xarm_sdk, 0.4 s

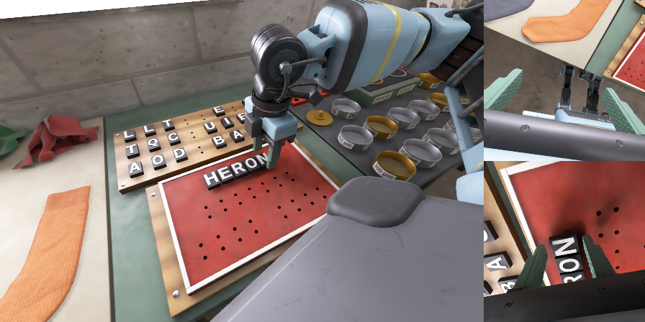R 426 -277 854, 0 0 -100, -98 19 0, 50. L 378 210 1134, 0 0 -100, 0 -100 0, 110. Base. Head -38 48. Camera 216 -48 1171, 53 -41 -74, -61 -79 0
right.set_servo_cartesian([425.9, -276.7, 853.8, -179.8, -0.1, -100.9])
right.set_gripper_position(385)
left.set_servo_cartesian([377.9, 209.7, 1133.9, 179.9, 0.0, 0.0])
left.set_gripper_position(850)
base.move(0.0, 0.0, 0.0)
head.move(-37.9, 48.0)

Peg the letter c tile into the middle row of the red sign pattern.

right.set_servo_cartesian([452.8, -259.4, 868.2, -179.8, -0.1, -100.9])
left.set_servo_cartesian([377.8, 209.8, 1133.9, 179.9, 0.0, 0.0])
base.move(-0.2, -0.1, 0.0)
